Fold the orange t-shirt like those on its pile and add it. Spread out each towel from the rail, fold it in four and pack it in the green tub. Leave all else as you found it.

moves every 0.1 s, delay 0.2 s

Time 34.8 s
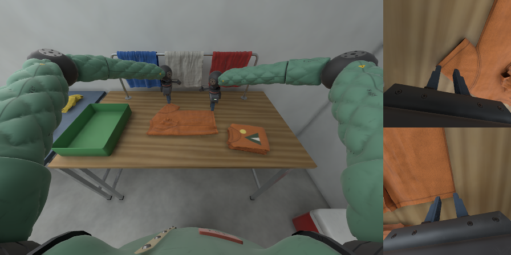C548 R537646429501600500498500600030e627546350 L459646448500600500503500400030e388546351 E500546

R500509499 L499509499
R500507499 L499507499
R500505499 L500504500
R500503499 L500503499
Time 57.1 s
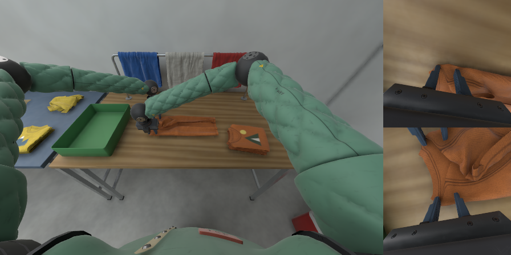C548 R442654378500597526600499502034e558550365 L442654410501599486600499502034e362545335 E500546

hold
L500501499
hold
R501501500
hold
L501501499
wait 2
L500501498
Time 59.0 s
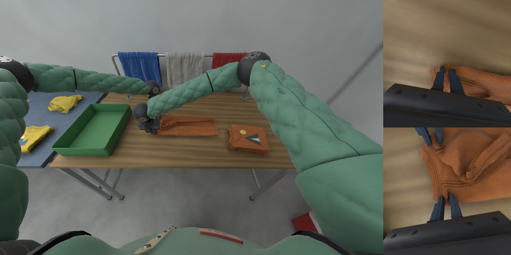C548 R445654378500597526600499502015e560550366 L444654411501599487600500502014e363545336 E500546

hold
R502502499 L501502499499500500497
hold
R502502499500500500497 L501501498
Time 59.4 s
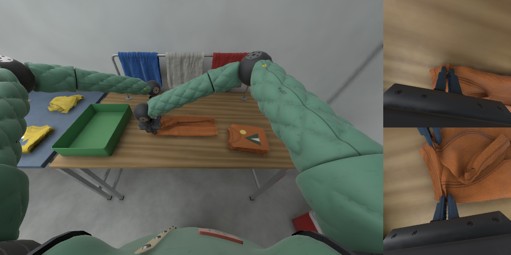C548 R445654378500596526600499502006e561550366 L445654411501599487600500502007e364545336 E500546

R502502499500500500504
L501502499501500501497
L501502499500500501504
L501501498500500500500
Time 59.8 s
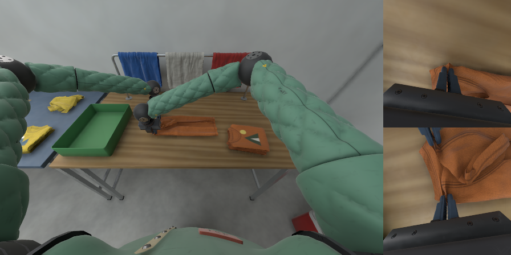C548 R445654378500596526600499502005e561550366 L445654410501599486600499502004e364545336 E500546

hold
L500502499
hold
hold
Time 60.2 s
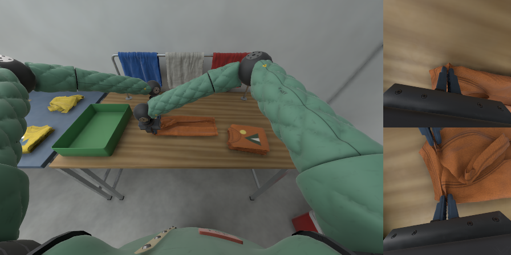C548 R445654378500596526600499502006e561550366 L445654410501599486600500503004e364545336 E500546

R505496498 L504496499
R509490498 L507490499
R513483498 L512483499
R516477498 L515476499
R516474497 L516473498
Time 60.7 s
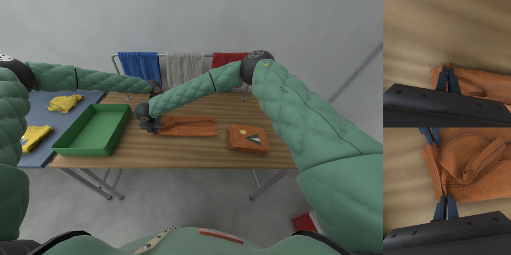C548 R447653378500596526600499502006e563549365 L447653410501599486600500503004e365545336 E500546

R516475498 L515475498
R516476499 L516476499
R516476500e515488498 L516476499e514492508
R516476499e515487497 L518476499
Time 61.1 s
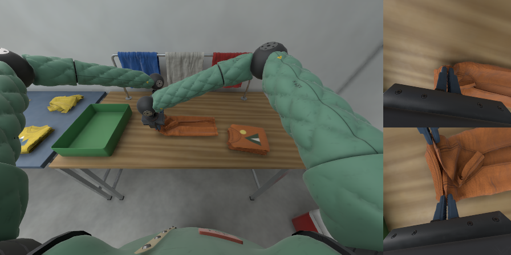C548 R454643377500596526600499502006e571543365 L453643410500599486600500503004e366540337 E500546

R518476499e517490497 L518477499
R519478498499500501500e520494497 L519477498500500501500
R519477499500500502500e524493496 L519477499500500502500
R519479498500500503500e524494495 L520479499500500503500
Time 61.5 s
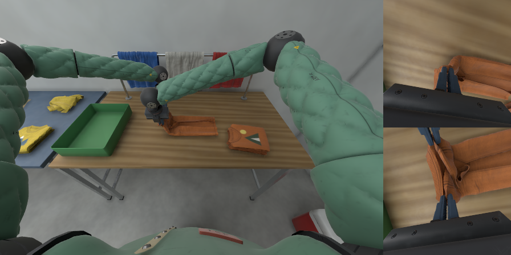C548 R459634378500596526600499502006e579535363 L459634410501599486600500503004e370534339 E500546

R520479499500500503500 L520479499500500503500
R521480499500500503500 L521479499500500503500
R522481498500500503500 L522481498500500503500
R524484498499500503500 L524483498500500504500
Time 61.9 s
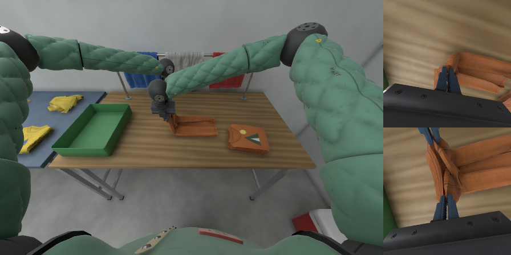C548 R469624378496596526600503502006e590530361 L468624410497599486600503503004e376529342 E500546

R525485499499500504500 L525485499500500505500
R526487499500500505500 L526487499500500506500
R527489498500500506500e536505488 L527489498500501506500
R527492499500500507500e538507486 L527492498500500506500
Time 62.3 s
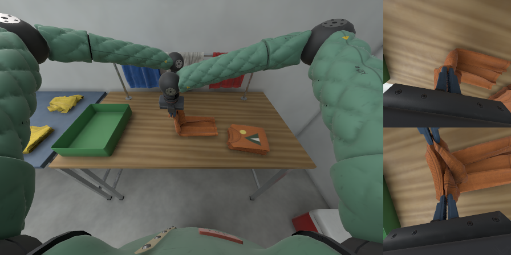C548 R478617378491596525600509503006e604528357 L478617410491599486600509503004e385524346 E500546

R527496499500500507500 L527496499500500506500
R527502498500500506500 L526502499500500507500
R526506499500500507500 L526506499500500507500
R525510499500500507500 L526510498501500507500e543507514
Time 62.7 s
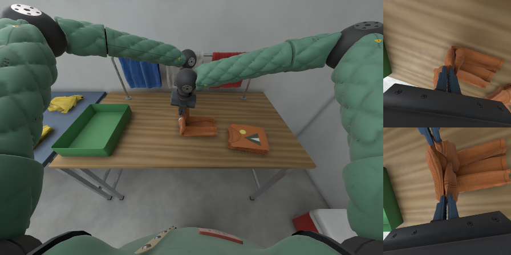C548 R490614378482595525598518503005e621530351 L489614410482597485598518502004e398521351 E500546

R525512499500500507500 L525512498501500507500e543508513
R523513498500500506500 L523512498500500506500e541512512
R522515498500500506500 L522515499500500506500
R519516499500500506500 L520516499500500505500
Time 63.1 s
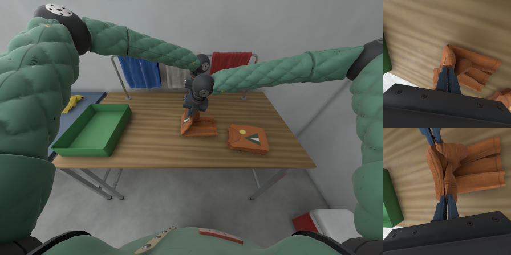C548 R501618378472593525596528503005e636537344 L500619410472595486596529502004e413521355 E500546

R519517499500500505500e522519485 L519516499500500505500
R519518499500500505500e522518484 L519518499501500505500
R519517498500500506500e521517483 L519518498501501506500
R519518498500500506500e522519482 L518517498500501506500
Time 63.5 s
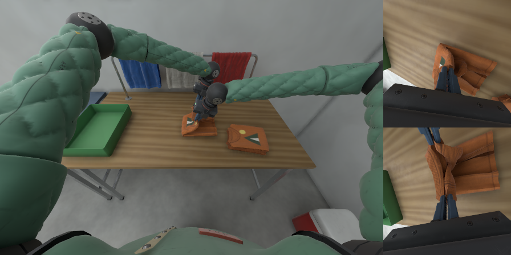C548 R510626378464590525593536502005e648545336 L509626411464592485593537502004e428526359 E500546

R518517499500500506500e519518483 L518516499500500506500
R516516499500500505500e516516485 L516516499501500505500
R513514499500500504504 L513515498501500504500
R509508499500500503500 L509508499500500503500
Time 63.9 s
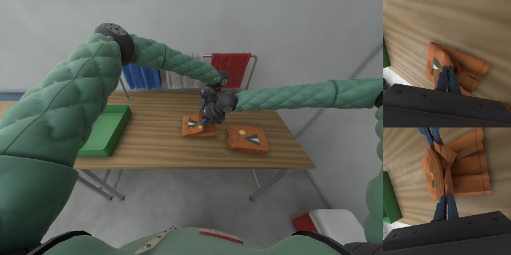C548 R519635378456586525589545502005e658552328 L518635411456588485589545502004e442532361 E500546

R506507498500500502500 L506507498500500502500
hold
L500499499
hold
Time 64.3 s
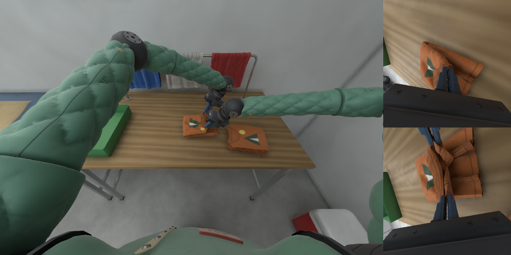C548 R524640378452584525587549502005e663557323 L523641410451586485587550502004e450536362 E500546

R499499499
hold
hold
hold
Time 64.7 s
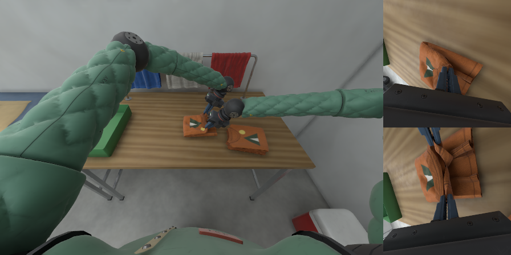C548 R524640378452584525587549502005e663557323 L523641411451586485587550502004e450536362 E500546

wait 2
R497498498 L497498499
R496498498
hold
L498499499
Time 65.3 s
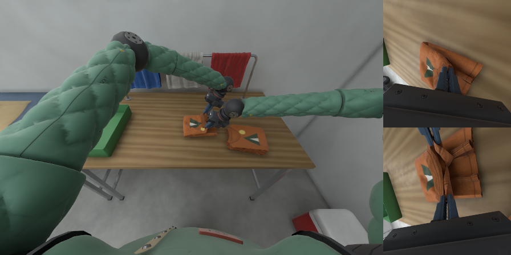C548 R523640378452584525587549502005e663557323 L523641411451586485587550502004e450536362 E500546

hold
hold
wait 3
R501501499500500501500 L502500499500500502500
R504504498500500503500 L504503500500500503500
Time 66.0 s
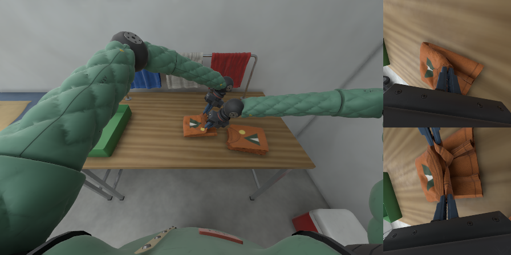C548 R523640378452584525587549502005e663557323 L522641411451586485587550502004e450536362 E500546

R507506498500500504500 L507506499500500504500
R508507498500500505500 L509507499500500504500
R509508498500500505500 L509508499500500505500
R509507498501500505500 L509507500500500505500
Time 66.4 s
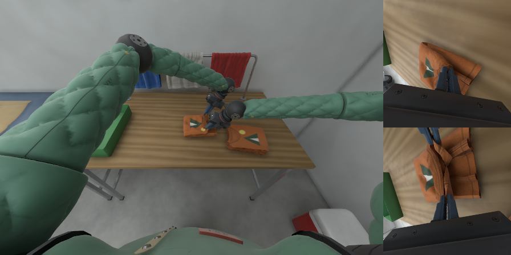C548 R525642378449582525585552502005e665559320 L524642411448584485585553502004e454538362 E500546

R508506498500500505500 L508506499501500505500
R507505499500500505500e505504493 L507505499501500505500
R505504499500500504500 L505503499500500504500
R503502499500500503500 L503502499500501503500
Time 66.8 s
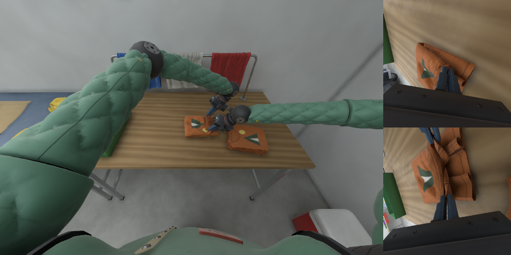C548 R529646378442578525581559502005e669563315 L528646411442580485581559502004e463543361 E500546

R501500498 L500500499
hold
L499498499
hold
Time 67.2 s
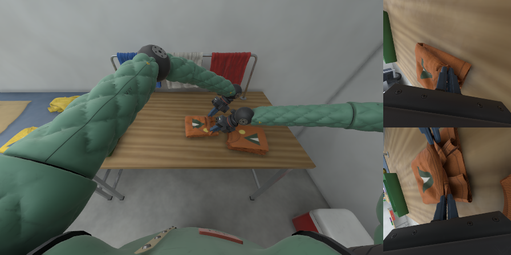C548 R531647378439575525578563502005e671563312 L530648411438577485578563502004e467545361 E500546

R499499499
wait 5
R499499498500500500527 L499498499500500500528
hold
hold
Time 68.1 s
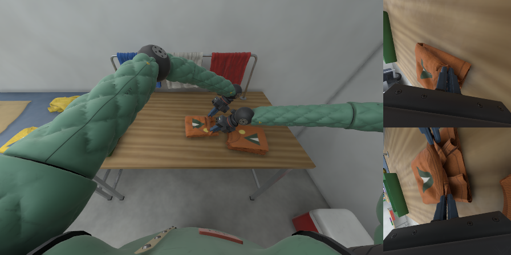C548 R531647378439575525578563502005e671563312 L530648411438577485578563502004e468545361 E500546

hold
hold
hold
hold
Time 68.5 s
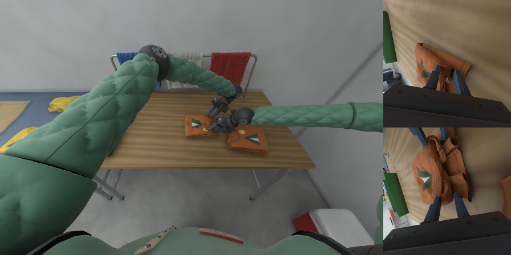C548 R531647378439575525578563502032e671563312 L530647411438577485578563502032e468545361 E500546

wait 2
R501499499 L502499499
R505498499 L505499499
R509498499 L510498499
R512497498 L513496499
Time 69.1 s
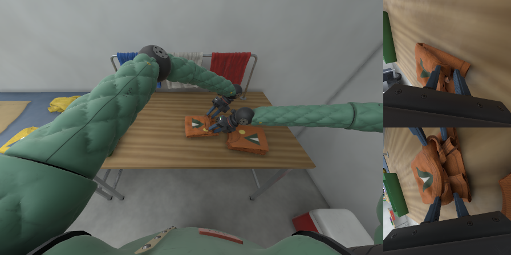C548 R532647378439575524578563502032e672563312 L531648411438577485578563502032e468545361 E500546

R514496499 L513496499
R513495499 L513495499
R513491497500500495500e503491496 L514491501500500495500
R515485494500500488500e500485500 L515485503500500488500
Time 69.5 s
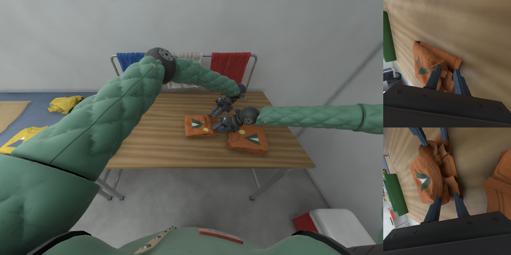C548 R538646378439575525578563502032e675562308 L537647412438577485578563502032e473546360 E500546

R512480492500500484500e498482504 L512480506500500484500
R509478490500500483500e495482507 L509478507500500484500
R506480491500502487500e495483507 L505480508499503485500
R502484492499506492500e496490506 L502484506497509488500
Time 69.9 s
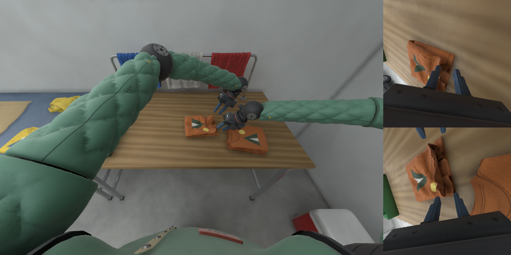C548 R544640376452584525587549502032e676557306 L543641414452586485587549502032e470544360 E500546

R500488493498508494500 L500487505496512490500
R499488493498509495500 L500487505496513490500
R498489494498509496500 L498489505497512490500
R497489494498508496500 L497489504497512490500
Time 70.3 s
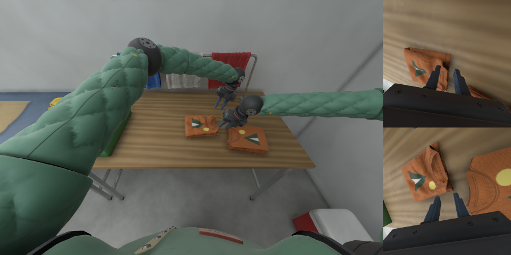C548 R546634373466590527593537493032e675550308 L544634417466593487594532487032e461540362 E500546

R497490494499508495500 L497490504497513490500
R497491494499508495500 L497491503496512490500
R497492495498509495500 L497492503496512490500
R497493495498509496500e489493513 L496493503497512490500
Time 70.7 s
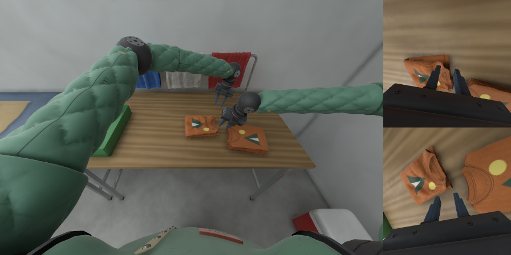C548 R545630371476593529593531480032e673548311 L544630419478597488593517468032e452540362 E500546

R496495495499508496500 L496495502497511491500
R496496496499507496500 L496496501497510492500
R496497497499505497500 L497497500497508494500
R497498498499503498500 L497498500498506495500
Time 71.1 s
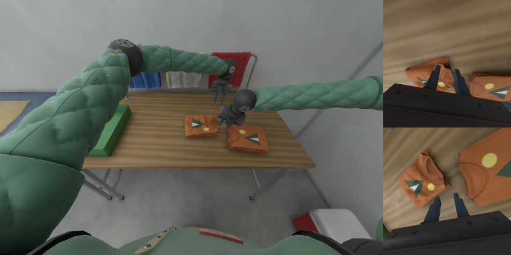C548 R544627369485594529591524468032e669544315 L543628421490598485587502452032e444542363 E500546

R498498498499502499500
L499498499500501499500
hold
hold
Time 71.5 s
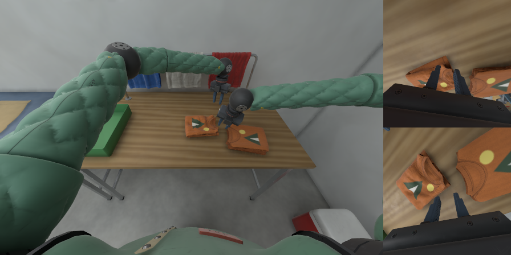C548 R544627368489595529590522463032e666543318 L542628421494598484584496445032e441544363 E500546

R498499499500501500506 L497498498500504499510
R497499500500503501500 L496499497499508499500
R497499500500505501500 L494499497498511498500
R497500500499507502500 L494499497497514497500
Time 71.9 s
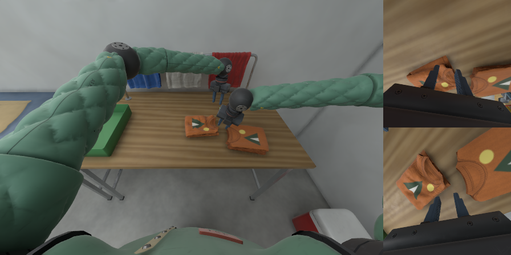C548 R543627369489595529590522462037e666543319 L542627421495599484581495441042e440544363 E500546

R496500500499508502500 L493500496497516497500
R496501500499507502500 L493501496498516498500
R496501501499507502500 L493501496498516498500e504508500
R496501501500507503500 L494501496498516497500e505509501
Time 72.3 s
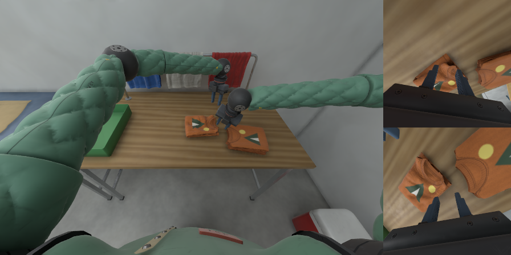C548 R542628369489595529585524452038e665545320 L540628420494598481566489426042e438546363 E500546

R495501501500507503500 L495501496497515497500e506511501
R494502501499507502500 L494501495497515498500
R494503502499507502500 L494502496498516498500
R494503501499507502500 L494503496498516497500
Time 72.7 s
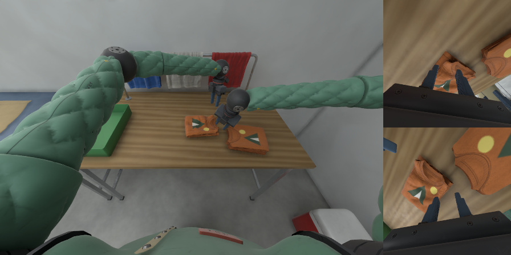C548 R541629370488595529578527443038e665546321 L537629419493597479546484413042e436547363 E500546

R495503501499507502500e495503506 L495503495497515497500
R495503502500507502500 L494503495497515497500
R495503503500507502500 L494503496498516497500
R494504502499507502500 L494504496498516498500
